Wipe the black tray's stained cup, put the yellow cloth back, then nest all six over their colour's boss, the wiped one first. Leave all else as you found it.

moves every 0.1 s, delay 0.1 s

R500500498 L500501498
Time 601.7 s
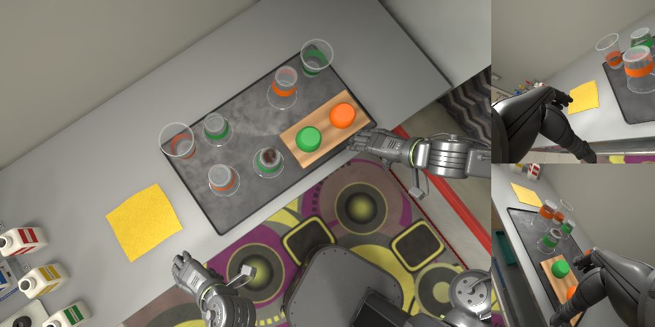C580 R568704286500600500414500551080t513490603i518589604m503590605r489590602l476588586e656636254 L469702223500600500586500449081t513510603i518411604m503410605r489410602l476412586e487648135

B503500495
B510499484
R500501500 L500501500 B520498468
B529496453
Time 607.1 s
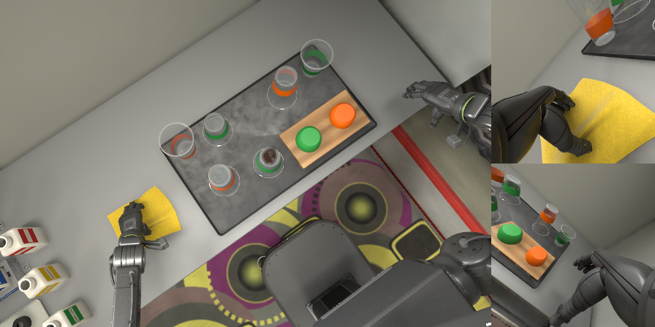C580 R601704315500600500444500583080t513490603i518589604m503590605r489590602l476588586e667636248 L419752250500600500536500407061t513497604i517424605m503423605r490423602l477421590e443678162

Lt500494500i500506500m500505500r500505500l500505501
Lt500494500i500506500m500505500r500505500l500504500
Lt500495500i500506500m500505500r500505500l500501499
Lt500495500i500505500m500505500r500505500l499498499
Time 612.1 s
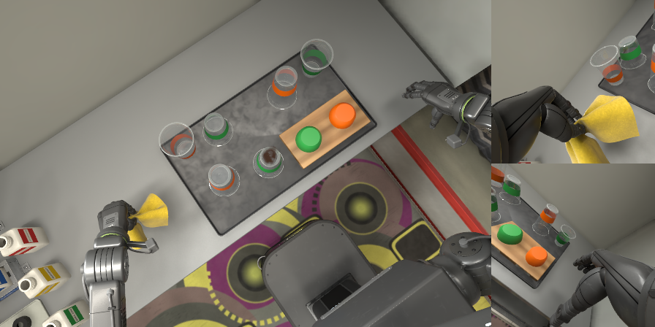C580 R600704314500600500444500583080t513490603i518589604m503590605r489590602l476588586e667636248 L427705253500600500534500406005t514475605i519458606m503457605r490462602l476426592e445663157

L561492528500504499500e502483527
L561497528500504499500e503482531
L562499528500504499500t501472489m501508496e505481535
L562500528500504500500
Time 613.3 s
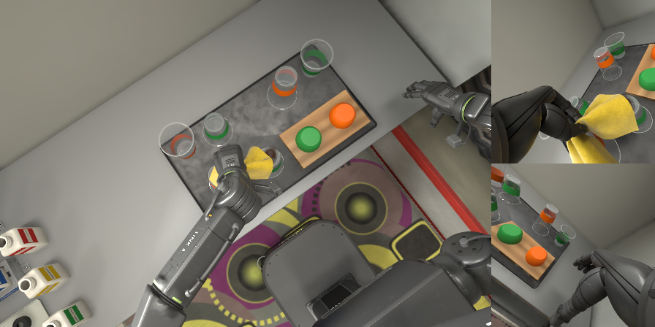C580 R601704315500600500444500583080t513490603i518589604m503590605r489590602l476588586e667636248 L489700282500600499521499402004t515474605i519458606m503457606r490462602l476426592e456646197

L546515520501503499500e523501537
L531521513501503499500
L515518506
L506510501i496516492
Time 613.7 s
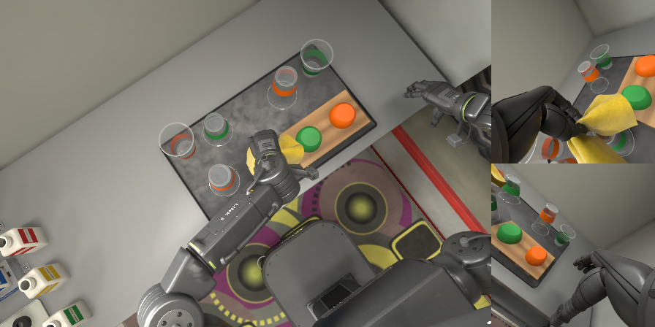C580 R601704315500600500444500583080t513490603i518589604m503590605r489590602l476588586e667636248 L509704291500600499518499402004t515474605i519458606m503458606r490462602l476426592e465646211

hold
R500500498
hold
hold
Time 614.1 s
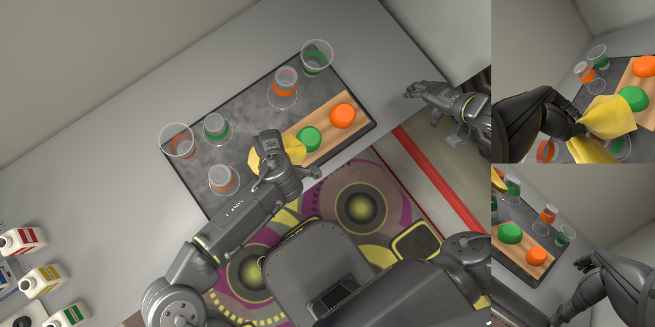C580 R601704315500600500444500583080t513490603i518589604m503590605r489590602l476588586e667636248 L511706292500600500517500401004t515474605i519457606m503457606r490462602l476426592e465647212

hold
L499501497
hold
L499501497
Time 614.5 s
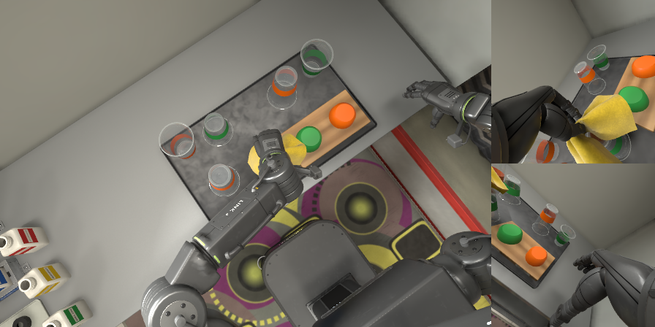C580 R601704315500600500444500583080t513490603i518589604m503590605r489590602l476588586e667636248 L511706292500600500517500401004t515474605i519457606m503457606r490462602l476426592e465647212

hold
hold
hold
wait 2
L500511499
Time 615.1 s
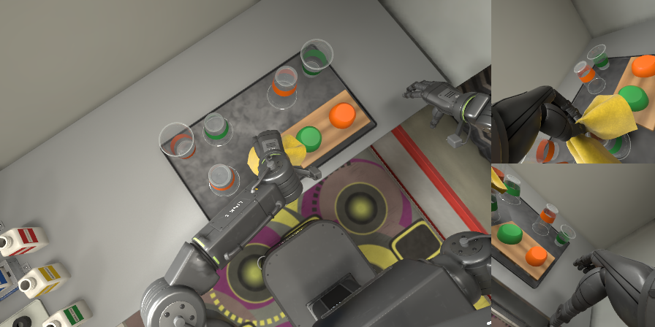C580 R601704315500600500444500583080t513490603i518589604m503590605r489590602l476588586e667636248 L511707291500600500517500401004t515474605i519457606m503457606r490462602l476426592e465647212

L500522499
L500531499
L500533498e500513508
L500531498
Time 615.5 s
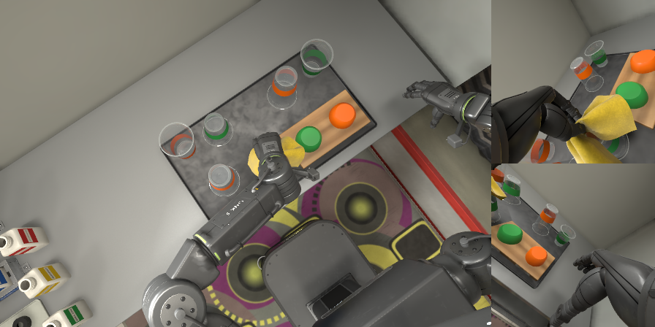C580 R601704315500600500444500583080t513490603i518589604m503590605r489590602l476588586e667636248 L511714291500600500517500401004t515474605i519457606m503457606r490462602l476426592e465650214

L500526499
L496519504
L492511507
L491505501
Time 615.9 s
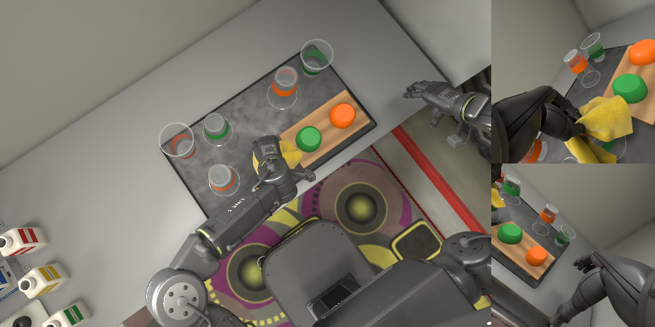C580 R601704315500600500444500583080t513490603i518589604m503590605r489590602l476588586e667636248 L510722292500600500517500401004t515474605i519457606m503457606r490462602l476426592e465655216

L492502492
L498501485
L505501483
L512502488
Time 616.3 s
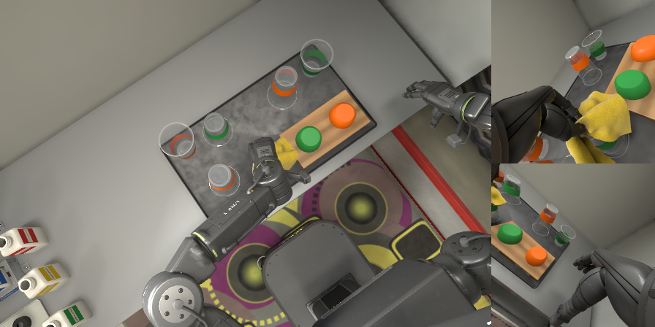C580 R601704315500600500444500583080t513490603i518589604m503590605r489590602l476588586e667636248 L508723290500600500517500401004t515474605i519457606m503457606r490462602l476426592e463655214

L515502496
L515502505e511497511
L511501511
L502501514
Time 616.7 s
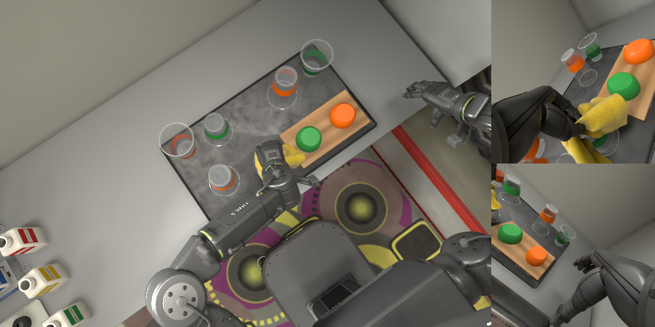C580 R601704315500600500444500583080t513490603i518589604m503590605r489590602l476588586e667636248 L513723290500600500517500401004t515474605i519457606m503457606r490462602l476426592e464655216

L494501514
L487502508
L484502501
L485501493
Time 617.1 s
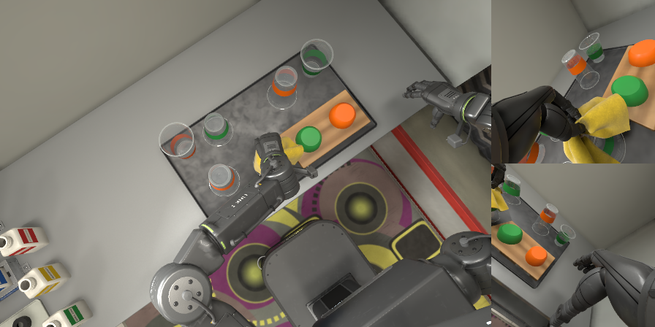C580 R601704315500600500444500583080t513490603i518589604m503590605r489590602l476588586e667636248 L511723294500600500517500401004t515474605i519457606m503457606r490462602l476426592e466656218

L489501487
L497501484
L504502483
L506502488
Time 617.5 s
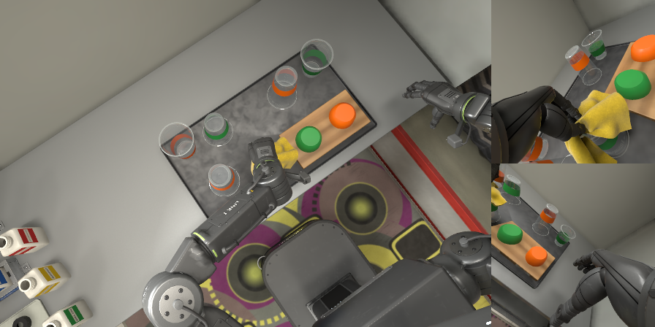C580 R601704315500600500444500583080t513490603i518589604m503590605r489590602l476588586e667636248 L508723290500600500517500401004t515474605i519457606m503457606r490462602l476426592e463656214

hold
hold
hold
hold
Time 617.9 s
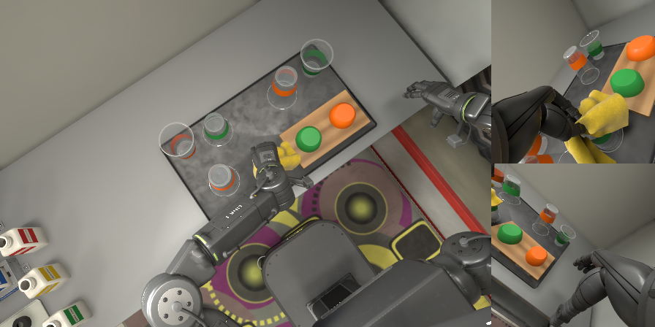C580 R601704315500600500444500583080t513490603i518589604m503590605r489590602l476588586e667636248 L510723288500600500517500401004t515474605i519457606m503457606r490462602l476426592e462656214

hold
hold
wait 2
L506502499
L512503501e508498509
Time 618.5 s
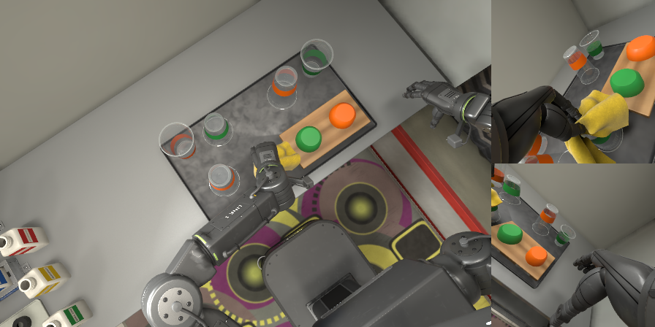C580 R601704315500600500444500583080t513490603i518589604m503590605r489590602l476588586e667636248 L510723288500600500517500401004t515474605i519457606m503457606r490462602l476426592e462656214

L514503506e511497512
L511502511
L503502514
L495502514
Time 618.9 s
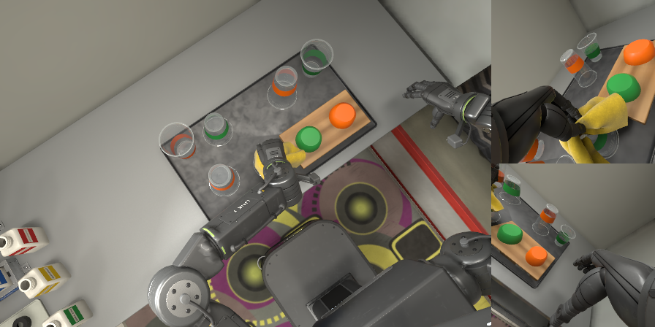C580 R601704315500600500444500583080t513490603i518589604m503590605r489590602l476588586e667636248 L514724291500600500517500401004t515474605i519457606m503458606r490462602l476426592e465655217

L488502509
L484502502
L485502493
L489502487
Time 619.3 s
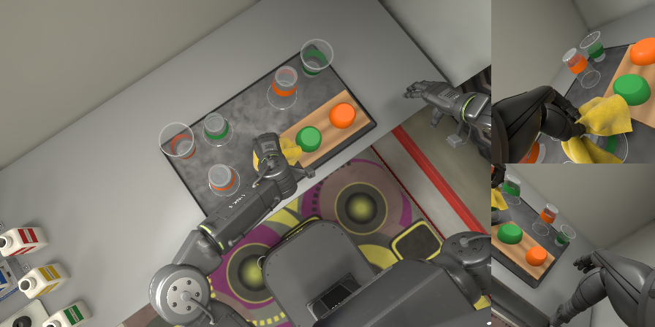C580 R601704315500600500444500583080t513490603i518589604m503590605r489590602l476588586e667636248 L510724294500600500517500401004t515474605i519457606m503458606r490462602l476426592e466656218

L497502483
L504502483
L511502489
L515502496
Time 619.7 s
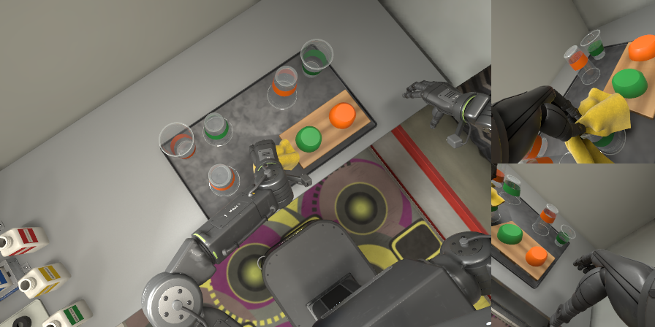C580 R601704315500600500444500583080t513490603i518589604m503590605r489590602l476588586e667636248 L509724289500600500517500401004t515474605i519457606m503457606r490462602l476426592e463656214

L515502504
L512502510e511498512
L503501514
L495501514
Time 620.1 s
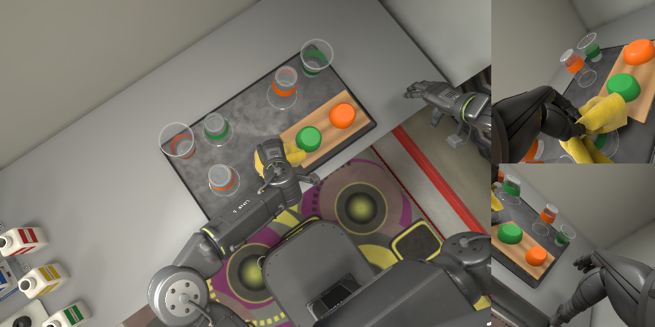C580 R601704315500600500444500583080t513490603i518589604m503590605r489590602l476588586e667636248 L514724291500600500517500401004t515474605i519457606m503458606r490462602l476426592e465656217

L488502509
L484502502
L485502493
L488502487
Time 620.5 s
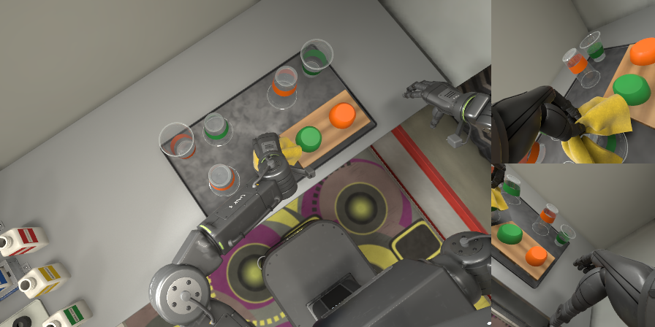C580 R601704315500600500444500583080t513490603i518589604m503590605r489590602l476588586e667636248 L510724294500600500517500401004t515474605i519457606m503458606r490462602l476426592e465656217

L497502483
L504501484
L508500494
L508499504e508497508
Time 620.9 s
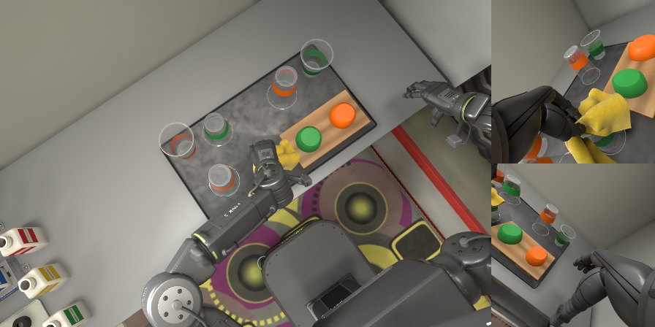C580 R601704315500600500444500583080t513490603i518589604m503590605r489590602l476588586e667636248 L509724289500600500517500401004t515474605i519457606m503457606r490462602l476426592e462656214

L506499507e508496508
hold
hold
hold
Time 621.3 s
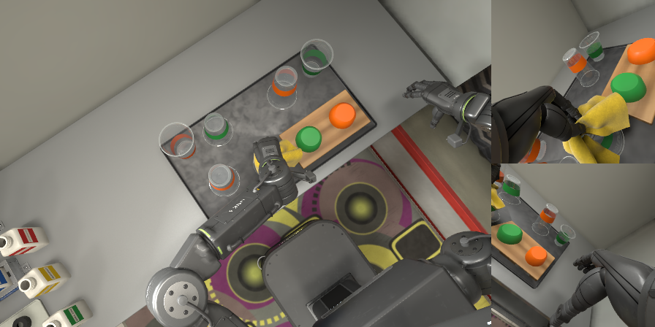C580 R601704315500600500444500583080t513490603i518589604m503590605r489590602l476588586e667636248 L511723291500600500517500401004t515474605i519457606m503458606r490462602l476426592e465655216

hold
L500501499
L500496499
L500480499
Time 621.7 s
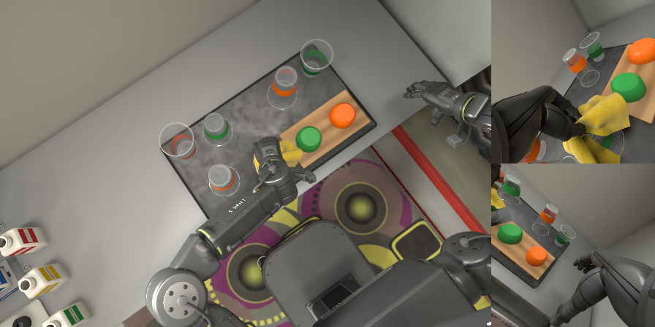C580 R601704315500600500444500583080t513490603i518589604m503590605r489590602l476588586e667636248 L511723291500600500517500401004t515474605i519457606m503458606r490462602l476426592e465655216

L498462498
L495447496
L488443493e498472478
L475449486500498500500
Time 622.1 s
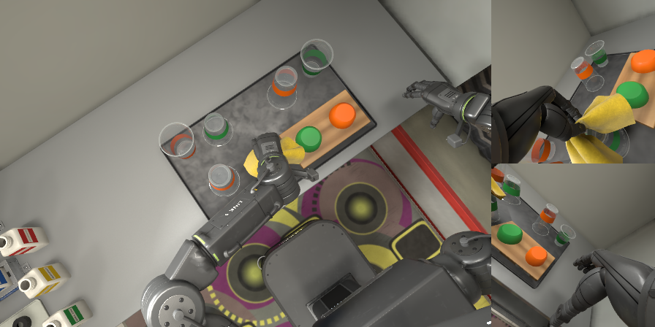C580 R601704315500600500444500583080t513490603i518589604m503590605r489590602l476588586e667636248 L510709291500600500517500401004t515474605i519457606m503457606r490462602l476426592e464650213

L460461480500497500500
L448478474500496500500
L442492471500496500500e475505455
L440502470e476510454
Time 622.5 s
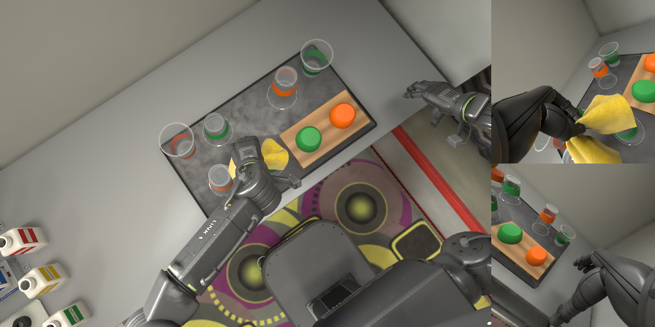C580 R601704315500600500444500583080t513490603i518589604m503590605r489590602l476588586e667636248 L496697285500600501520501402004t515474605i519457606m503457606r490462602l476426592e459645201

L440507470499497500500e479513456
L440509470499497500500e481517456
L441510470499497500500e484518457
L441510470500497500500e487519458
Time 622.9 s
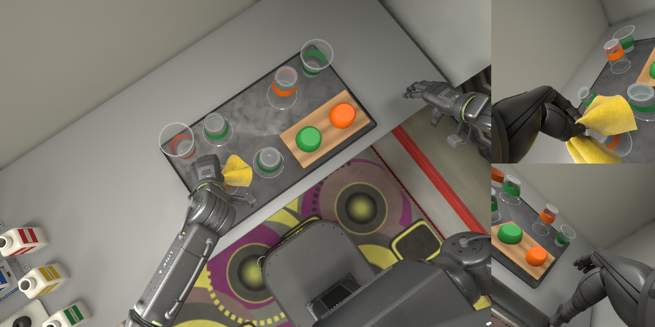C580 R601704315500600500444500583080t513490603i518589604m503590605r489590602l476588586e667636248 L474698275501600500524500403004t515474605i519457606m503457606r490462602l476426592e450649184

L441510470500497501500e490518461
L440510470500496501500e492519463
L440510471e495517466
L440510471500497500500
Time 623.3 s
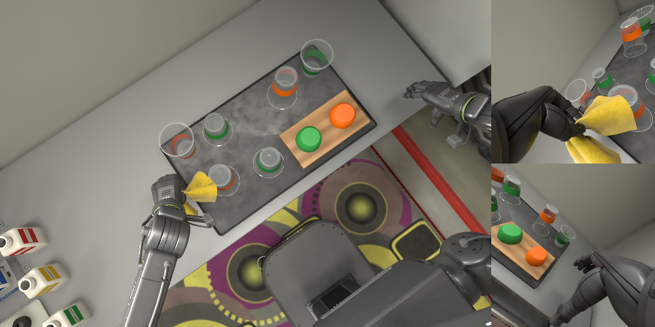C580 R601703314500600500444500583080t513490603i518589604m503590605r489590602l476588586e667636248 L453702265500600500528500404004t515474605i519457606m503457606r490462602l476426592e446656169

L441511471500497500500
L442515471499496500500
L446523473499495501500
L455536477500495501500
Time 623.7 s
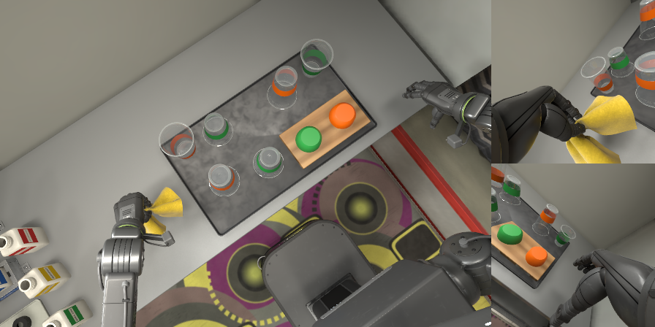C580 R601703314500600500444500583080t513490603i518589604m503590605r489590602l476588586e667636248 L432706255501600500531500405004t514474605i519457606m503457606r490462602l476426592e445663159

L465548482500496501500e499514491
L477558488500497501500
L486563492
L494566496
